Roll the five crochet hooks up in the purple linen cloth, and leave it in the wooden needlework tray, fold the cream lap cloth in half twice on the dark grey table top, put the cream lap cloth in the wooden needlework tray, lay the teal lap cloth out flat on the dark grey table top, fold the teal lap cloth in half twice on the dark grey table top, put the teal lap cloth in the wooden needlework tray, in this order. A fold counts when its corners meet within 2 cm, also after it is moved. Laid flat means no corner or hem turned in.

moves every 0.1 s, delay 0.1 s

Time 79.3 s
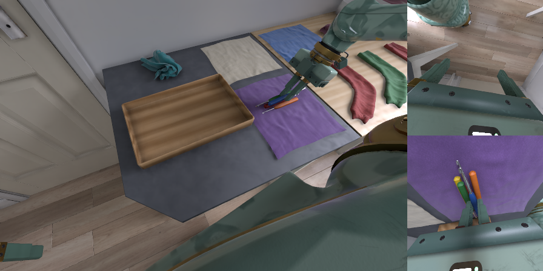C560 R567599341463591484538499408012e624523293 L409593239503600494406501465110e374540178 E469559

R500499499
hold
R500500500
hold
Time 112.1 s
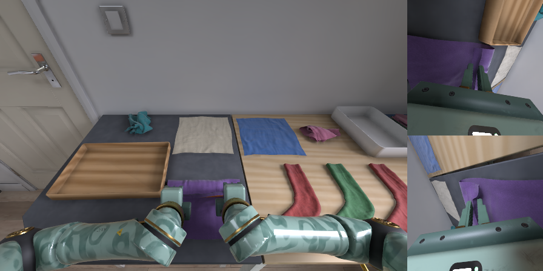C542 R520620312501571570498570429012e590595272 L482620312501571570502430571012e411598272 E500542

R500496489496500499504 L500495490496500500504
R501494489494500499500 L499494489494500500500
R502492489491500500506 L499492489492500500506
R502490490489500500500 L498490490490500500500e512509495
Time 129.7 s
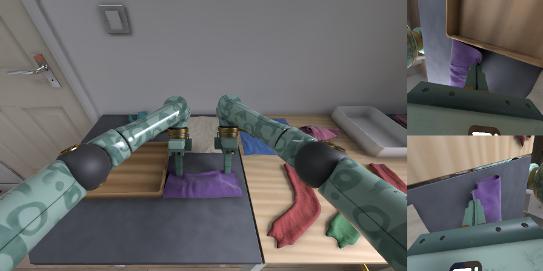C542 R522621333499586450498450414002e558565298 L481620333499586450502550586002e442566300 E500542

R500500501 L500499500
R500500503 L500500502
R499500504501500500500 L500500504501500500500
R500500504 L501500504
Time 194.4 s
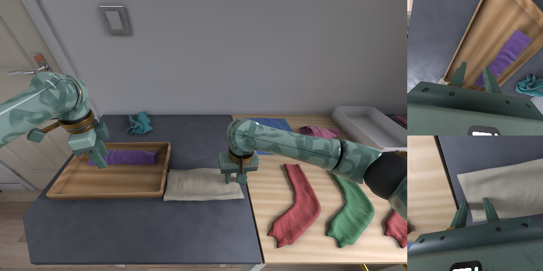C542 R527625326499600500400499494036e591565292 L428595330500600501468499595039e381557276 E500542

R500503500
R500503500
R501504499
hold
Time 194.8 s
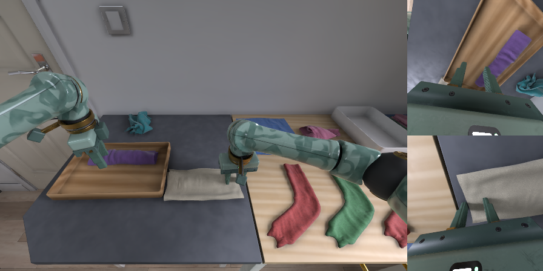C542 R527626326499600500400499494036e591566292 L428595330500600501468499595039e381557276 E500542

R501504499500500500496
hold
R501503499500500499495
hold
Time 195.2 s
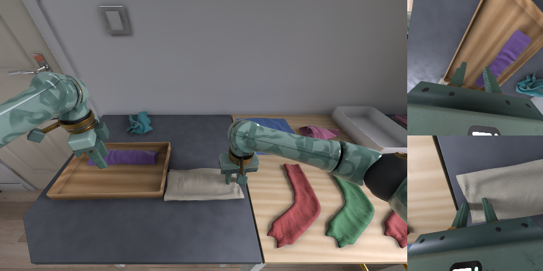C542 R527626326498600500400498493028e591566291 L428595330500600501468499595039e381557276 E500542

R501503500500500499496
hold
R501504499500500499496
hold
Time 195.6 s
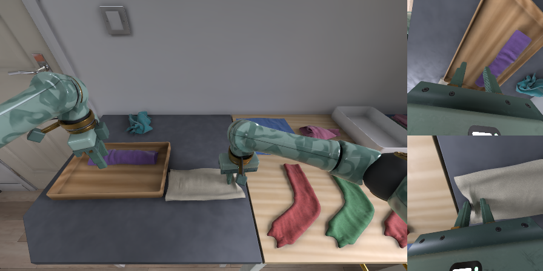C542 R527626326499600500400499493020e591566292 L428595330500600501468499595039e381557276 E500542

R502503499500500499495
hold
R501504500500500499496
hold
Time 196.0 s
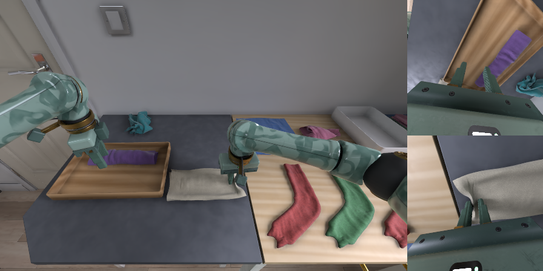C542 R527626326499600500400499493012e591566292 L428595330500600501468499595039e381557276 E500542

R501504499500500500494
R501503500500500500494
hold
R501504499
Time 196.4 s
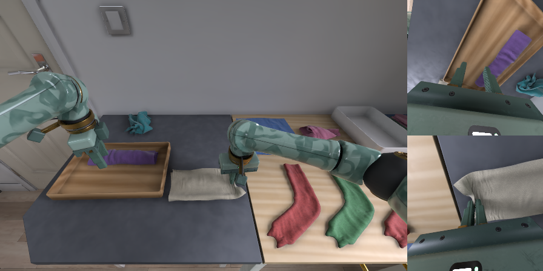C542 R527626326499600500400499493005e591566292 L428595330500600501468499595039e381557276 E500542

hold
R501503499500500500490
hold
hold
R500504499
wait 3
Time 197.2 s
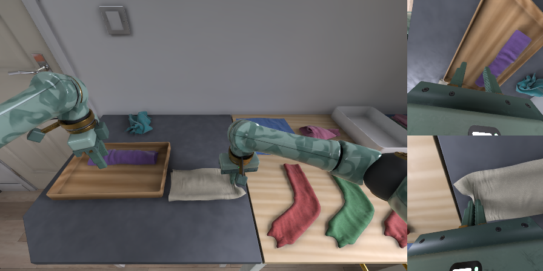C542 R527626326499600500400499493004e591566291 L428595330500600501468499595039e381557276 E500542

hold
R500503499
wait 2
R502500499500501499500
R505497499
R507493499500502499500
R509489499
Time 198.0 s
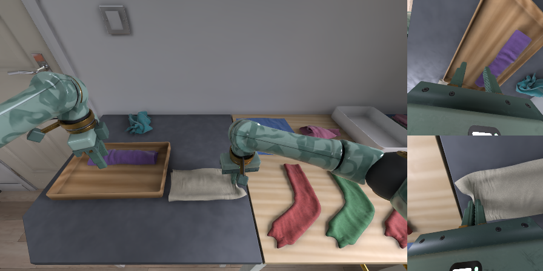C542 R529625326500600500400500494004e591565291 L428595330500600500468500595039e381557276 E500542

R508488500500502499500
R506487500
R502487500499502498500
R499486500
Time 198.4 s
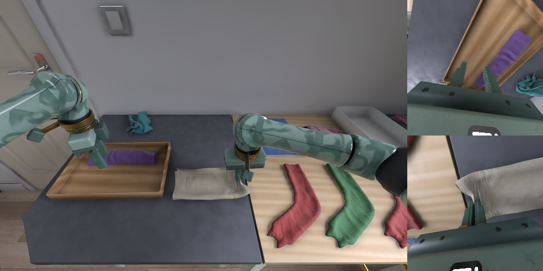C542 R532620326501600500400501497004e594562291 L428595330500600501468499595039e381557276 E500542

R495486499500501498500
R493486499500501497500
R492487499500501496500
R490488500500501496500
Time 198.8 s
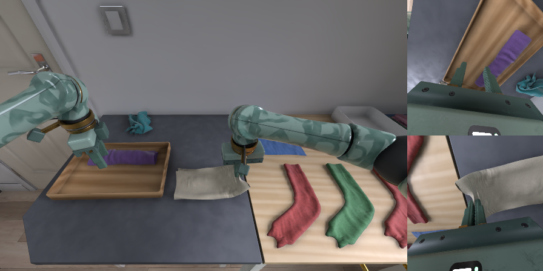C542 R529614326505600499400505499004e592557294 L428595330500600501468499595039e380557276 E500542

R489489500500501497500
R489489499500501497500
R489490499501501497500
R488491500501501497500
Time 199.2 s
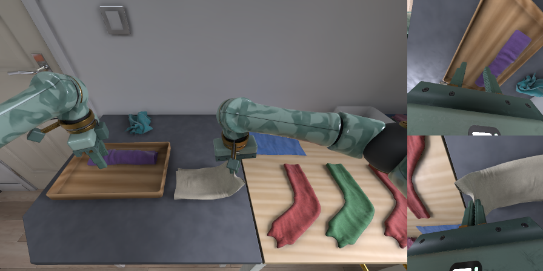C542 R525609326510599499401510500004e586552297 L428595330500600501468499595039e381557276 E500542

R487492499500501496500
R486492499500501496500
R486494499500500497500
R487494500500500497500
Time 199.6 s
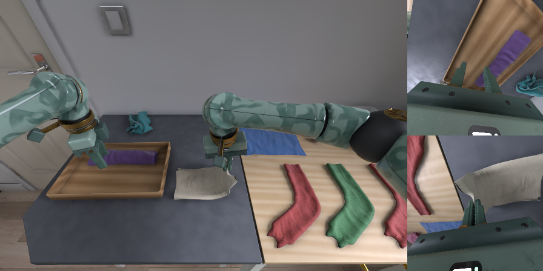C542 R519606326516599499401516502004e579548300 L428595330500600501468499595039e381557276 E500542

R486495499500501497500
R486497500501501497500
R485498499501501497500
R485499499500501497500
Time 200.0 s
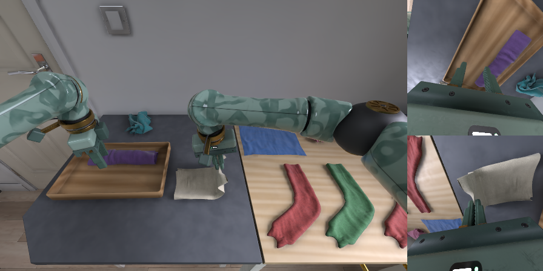C542 R513605326520598499402520503004e571545302 L428595330500600501468499595039e381557276 E500542

R486499500500501497500
R486500500500501497500e480502501
R486503499501501497500
R486505499501500497500
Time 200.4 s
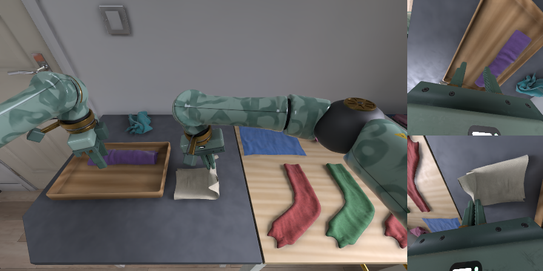C542 R506605326526597499403526504004e559544302 L428595330500600500468499595039e380556276 E500542

R487505499501500497500
R487506499500501498500
R487507500500501498500
R487507500500500497500
